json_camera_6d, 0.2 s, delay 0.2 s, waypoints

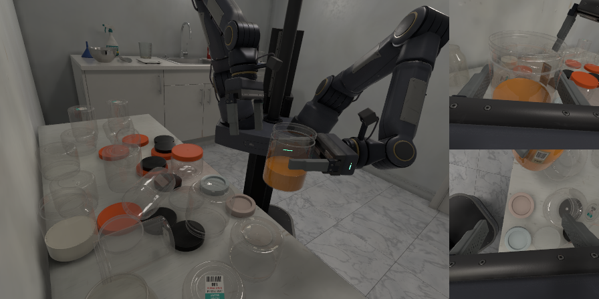R 59 -56 607, 7 99 14, -60 16 -79, 110. L 137 6 507, -100 -1 -2, -2 -45 89, 90. Camera 449, 9 -89 -44
{"right": {"position": [0.059, -0.056, 0.607], "rotation": [0.799, 0.027, -0.600, -0.597, 0.156, -0.787], "gripper": 0.110}, "left": {"position": [0.137, 0.006, 0.507], "rotation": [0.020, -0.892, -0.451, -0.015, -0.451, 0.892], "gripper": 0.090}}

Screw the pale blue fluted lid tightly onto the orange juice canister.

{"right": {"position": [-0.014, 0.007, 0.698], "rotation": [0.996, 0.076, 0.044, 0.006, 0.442, -0.897], "gripper": 0.110}, "left": {"position": [0.137, 0.006, 0.507], "rotation": [0.021, -0.894, -0.448, -0.018, -0.449, 0.893], "gripper": 0.081}}
